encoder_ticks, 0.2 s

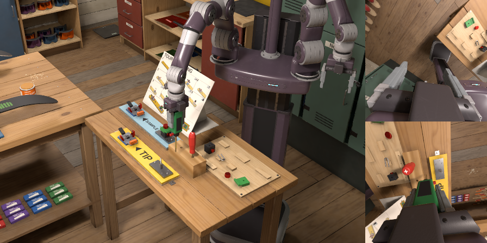R joints 10 16 54 73 0 37 -69, 451 -257 230, 1 0 -100, 86 -51 1, 46. L joints 37 -4 -4 136 0 52 -37, 246 334 429, 0 0 -100, 0 -100 0, 94. Torso joints 899. Base. Camera 2002 431 1346, -77 -33 -55, -39 92 0
2161,2225,2666,2875,2048,2466,1259,46,2474,2008,2000,3594,2043,2639,1626,94,899,0,0,2048

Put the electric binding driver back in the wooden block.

2174,2124,2710,2980,2047,2426,1247,36,2476,2006,2000,3596,2044,2638,1623,94,899,0,0,2048
